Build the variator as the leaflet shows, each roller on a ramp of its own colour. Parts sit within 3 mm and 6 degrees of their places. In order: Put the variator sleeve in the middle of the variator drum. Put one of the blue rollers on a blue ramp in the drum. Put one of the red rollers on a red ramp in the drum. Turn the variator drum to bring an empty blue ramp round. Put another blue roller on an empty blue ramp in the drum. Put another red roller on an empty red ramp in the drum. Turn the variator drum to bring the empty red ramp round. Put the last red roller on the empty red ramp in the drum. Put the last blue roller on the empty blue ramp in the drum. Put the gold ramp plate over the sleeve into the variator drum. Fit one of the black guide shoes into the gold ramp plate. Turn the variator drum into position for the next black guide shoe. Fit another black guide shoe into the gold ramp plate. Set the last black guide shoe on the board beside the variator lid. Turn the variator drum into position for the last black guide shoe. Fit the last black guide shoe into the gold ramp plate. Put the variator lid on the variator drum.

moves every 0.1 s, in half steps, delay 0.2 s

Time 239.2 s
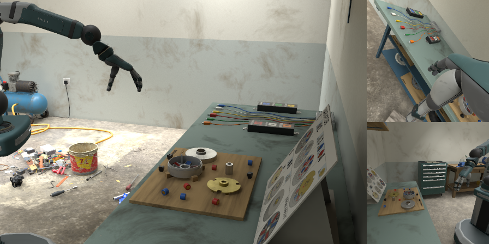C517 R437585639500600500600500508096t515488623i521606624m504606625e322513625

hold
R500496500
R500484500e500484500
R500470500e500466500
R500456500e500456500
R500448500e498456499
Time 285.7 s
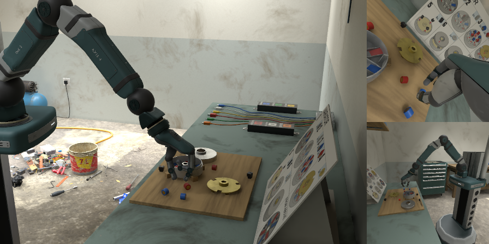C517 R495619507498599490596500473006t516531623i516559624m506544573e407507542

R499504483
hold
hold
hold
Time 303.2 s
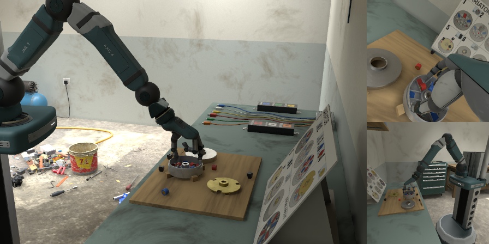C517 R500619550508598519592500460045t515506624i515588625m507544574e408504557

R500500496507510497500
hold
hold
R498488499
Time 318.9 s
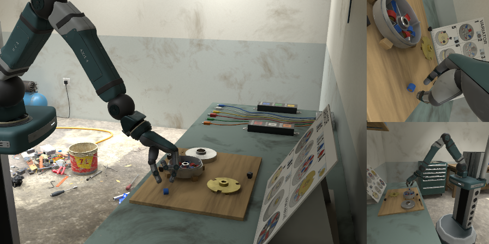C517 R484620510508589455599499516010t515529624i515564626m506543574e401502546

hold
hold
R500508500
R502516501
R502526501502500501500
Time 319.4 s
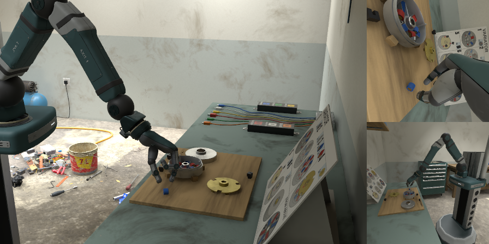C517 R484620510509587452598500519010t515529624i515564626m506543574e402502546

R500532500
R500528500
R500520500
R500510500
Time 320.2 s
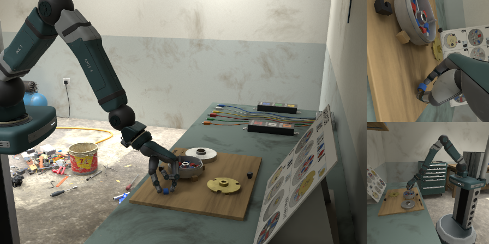C517 R484628510509588453598500519010t515529624i515564626m506543574e406506544

Ri501493500
Ri500495500
Rt500504498i500495498m500500499
Rt501506498i501494497m500500497
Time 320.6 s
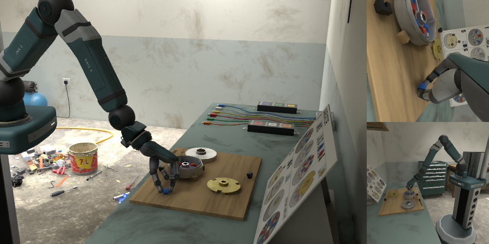C517 R484628510509588453598500519003t515533625i516559626m506544574e406506544

Rt500508498i501493498
Rm500500497
Rm500500497
Ri501492498m500500497
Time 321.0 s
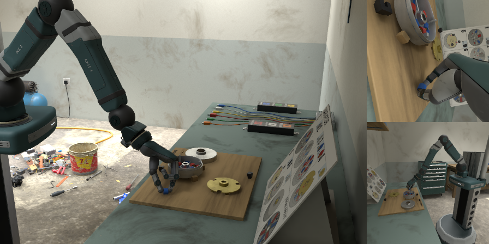C517 R484628510509588453598500519002t515534624i516559626m506544571e406506544

hold
R500498500t501507498m500500497
R500488500
R501474503
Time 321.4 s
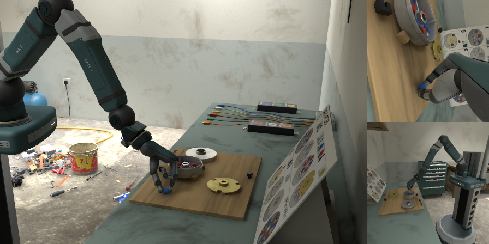C517 R484628510509588453598500519002t515534625i516558626m506544568e406506544

R503454511505502499500
R509438524510506499500
R518446546520510498500
R527466571529516499500
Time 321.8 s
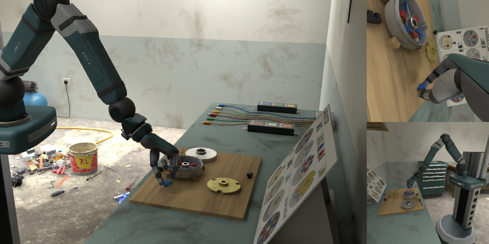C517 R484620512509589455598499518002t515534625i516558626m506544567e403503546

R534484582533518499500
R536494587533520499500
R535498589534520502500
R533500588533520504500
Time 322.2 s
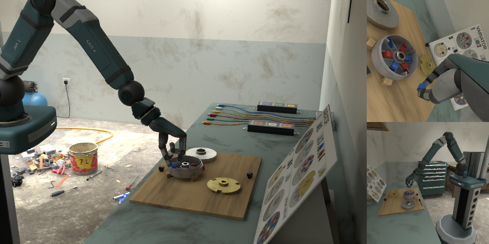C517 R491614530505597477600496503002t515534625i516558626m506544567e401500553

R532508583529520502500
R529518572525518501500
R517522548517512503500
R507522523
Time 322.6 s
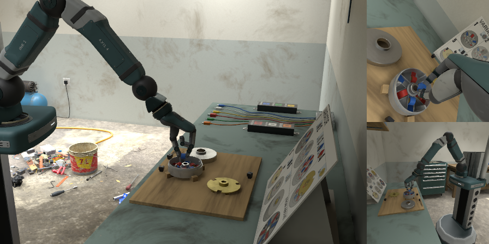C517 R498616548501600498599499488002t515534625i516558626m506544567e405503558

R502514508
R501504503501500498500
hold
R500500500
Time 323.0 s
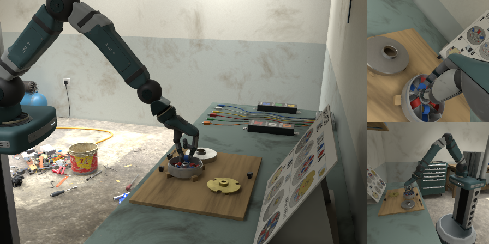C517 R499619551500600501599500486002t515534625i516558626m506544567e408504558

R500502500
R500512500502502497500
R499520502503504495500
R500522500502504497500
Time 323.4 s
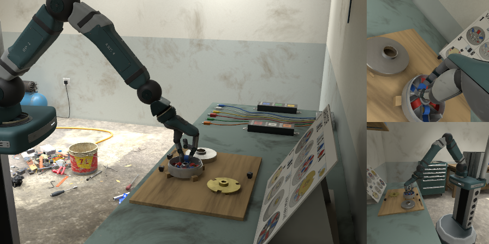C517 R499620551501600502599499485002t515534625i516558626m506544567e408505558

R500520500t501505499i501494498
R500512500t500502500i500498500
R500504500t500499500i500501500
Rt500497500i500503500
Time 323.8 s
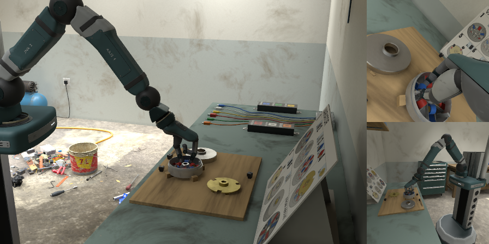C517 R499624551503600503599498483003t515534625i516559626m506544567e410506558

Rt500494499i500505499
Rt499493500i499507499m500500502
Rt499493500i499507499
Rt499494500m500500502
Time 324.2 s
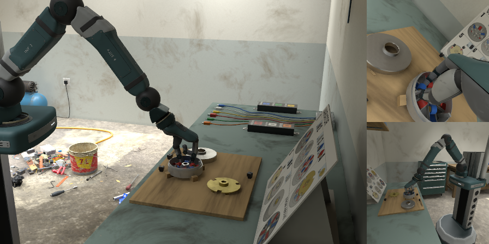C517 R499624551503600503599498484006t516531624i516561626m506544567e410506558

Rt499495500m500500502
Ri499503500m500500502
Rm500500502
Rt498496501m500500502
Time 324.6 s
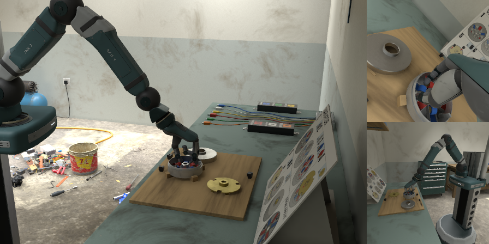C517 R499624551503600503599498484012t516528624i515565625m507544569e410506558

Rm500500502
Ri499502501m500500502
Rm500500502
Rm500500502
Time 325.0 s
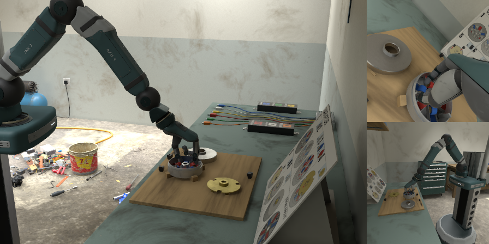C517 R499624551503600503599498484012t516527624i515565625m507544572e410506558

Rt497497501
R499500497
R499490497i499501501
R499476497t497489500i499510501
R499462490496494500500t499478499i500524500
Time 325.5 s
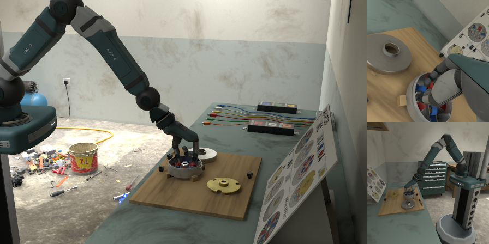C517 R499623551503600503599498484014t514526625i515566625m507543574e410506558

R499458486490488501500t501480499
R500470481485484502500t502488499i501514499
R500486477483482501500t502497500i501503500
R498496476483482501500
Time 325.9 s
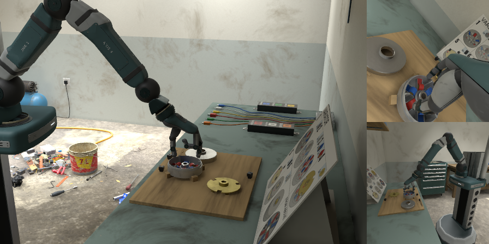C517 R499616548502600496600497491045t514506624i515588626m507544574e405503558

R498498476482482503500i500499500
R499504471479478504500
R497510470479478504500
R498518480486486501500
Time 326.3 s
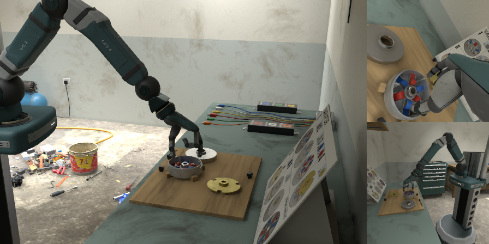C517 R498615543502599484600498504045t515506624i515587626m507544574e405502557

R500524493
R501518498
R499506497
hold
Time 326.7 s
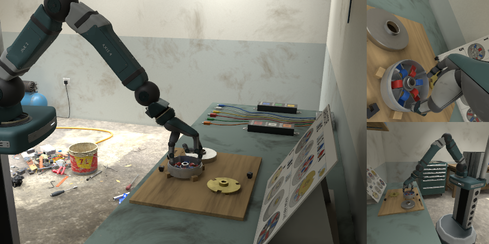C517 R498619539503597476599500513044t515506625i515587625m507544574e408505555

hold
R502502501496494500500
R502502504488484500500t499499500
R501502505479474496500
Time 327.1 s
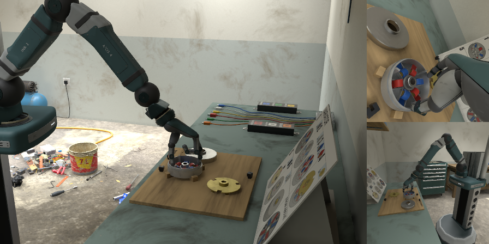C517 R498619539504597475599500514044t516507625i515587625m507544574e408505555

R503502507472468492500
R503502507473470491500
R501504505477474491500t498498499
R501504505479478492500
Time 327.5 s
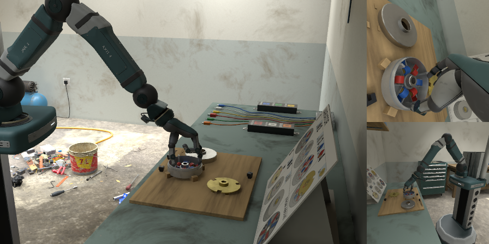C517 R499619540515591460594500534044t516507625i515587625m507544574e408504556

R501504505480480490500t497498499
R501502505480482490500i500501500
R501504505480482490500
R500504504483484490500
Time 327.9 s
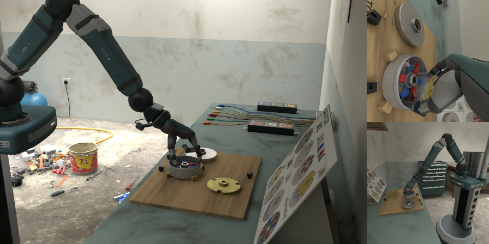C517 R500619540526583451589500547044t516506624i515587625m507544574e408504557

R500502504486488492500
R501502503491494495500t499500501
hold
R501500503t500501501i501501500
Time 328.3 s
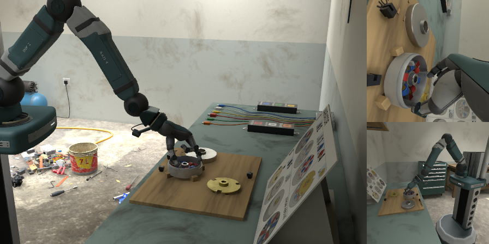C517 R500619540536575445583500555046t514505624i515588625m507544574e408505558

R501500503500500500500
R500500500t501503500i500497500
Rt501507500i500493500m500500498
R500494500m500500497
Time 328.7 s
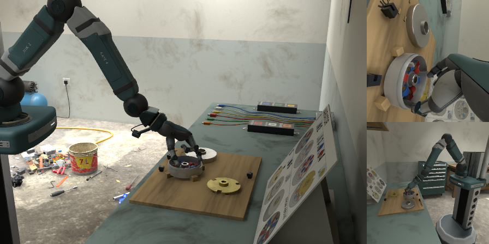C517 R500619541537575445583500555045t514505625i515587625m507544574e409505558

R502482501t501507500i500494500
R508472495506504501500t501507500i501494500m500500497
R518468485514514504500t501508499i501493499m500500497
R534476471527526505500t501509499i501492499m500500497
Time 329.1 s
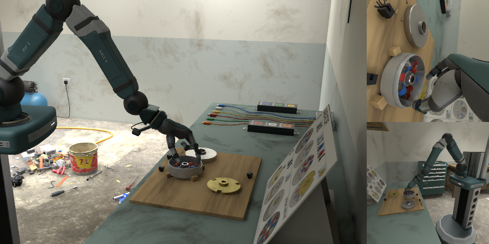C517 R500617541537575445583500555035t515512625i515580625m507544571e407504558

R546492463536536506500t500503500i499496500m499500505
R552504457541542509500t500502501i499497501
R553510455541544509500t499502501
R552510454541546506500t500503500i500497500m500500501
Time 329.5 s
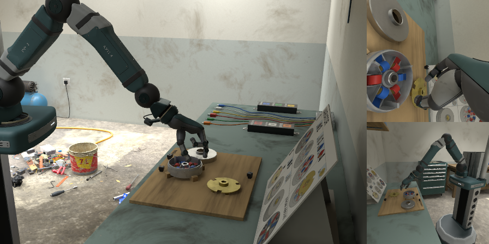C517 R509614534520589459595494531024t515519624i515573625m506543573e410507554

R552510454541548506500i500499500
R548510457536546506500
R530506474522528502500m500500501
R510502492
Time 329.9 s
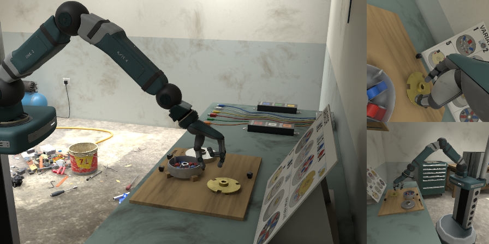C517 R520617525504599484600495495021t515522624i515572626m506543574e418516549

hold
hold
hold
R515502488511514502500
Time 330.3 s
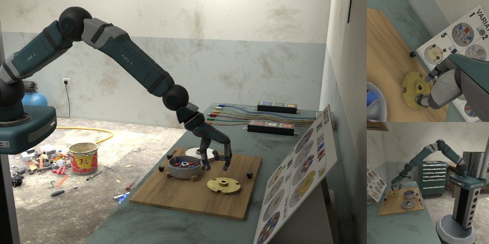C517 R521617524504599487599495491021t515522624i515572626m506543574e419517548

R526506476520526503500
R526508476518524504500
R519506484512518503500
R510502492507510500500
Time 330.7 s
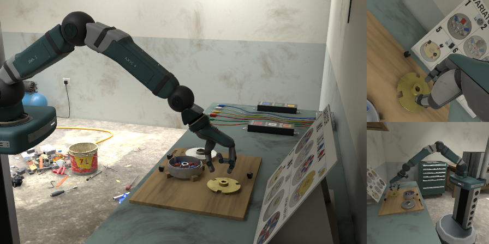C517 R524618521501600496598498479021t515522624i515572626m506543574e421521547

R502500497
R498500499500500500500
hold
hold
R500508500
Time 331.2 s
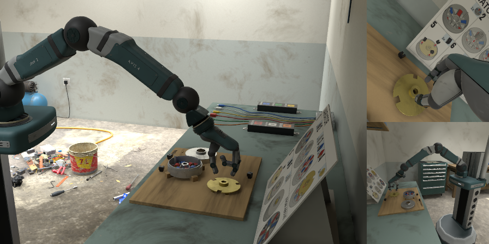C517 R526618520500600500596500472021t515522624i515572626m506543574e423524545

R500516500
R499526502
R499532502
R501528503
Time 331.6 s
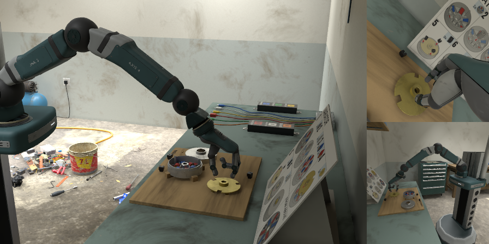C517 R526621520500600500596500473021t515522624i515572626m506543574e423525545

R500520500
R500510500
hold
hold
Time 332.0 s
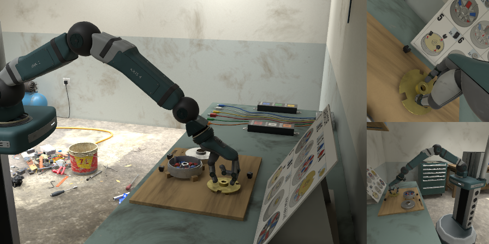C517 R526626520500600500596500473021t515522624i515572626m506543574e425528545

Rt500504500i500494500
hold
Rt500504500i500494500
Rt500504500i500494500
Rt499504500i500494500
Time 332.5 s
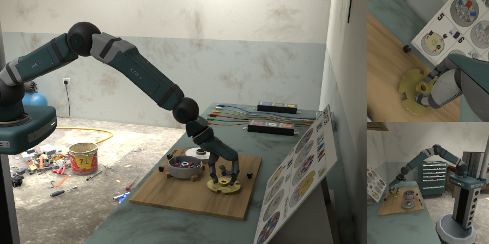C517 R526626520500600500596500473015t515525624i515567626m506543574e425528545

Rt499501500i500493499
Rt500504499m500500499
Rt501509498i501490497m500500497
Rt501514496i502487495
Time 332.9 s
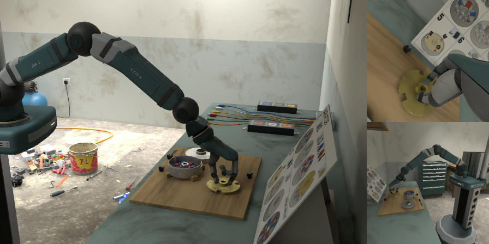C517 R526626520500600500596500473012t515526624i515563626m506543574e425528545

Rm500500497
Rt501515496i502486496m500500497
Rm500500497
Rm500500497
hold
Rm500500497
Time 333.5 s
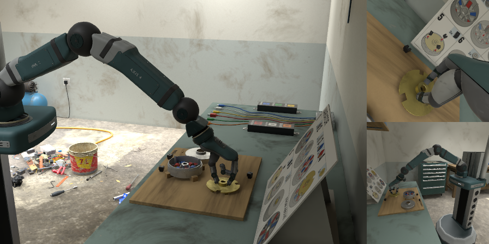C517 R526626520500600500596500473011t515527624i515563626m506543569e425528545

R500492500
R500480500
R492460505m500500497
R481438516500498500500
R463434534500496500500
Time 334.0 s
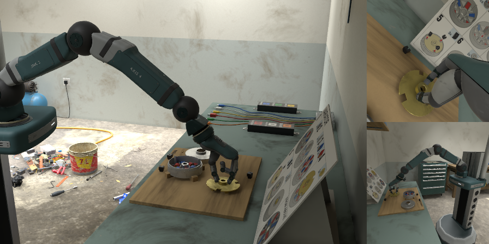C517 R526623520500600500596500473011t515527624i515563626m506544566e423525545

R441454551500496500500m500501498
R427476561502494501500
R424490566502494501500
R426496567502492501500
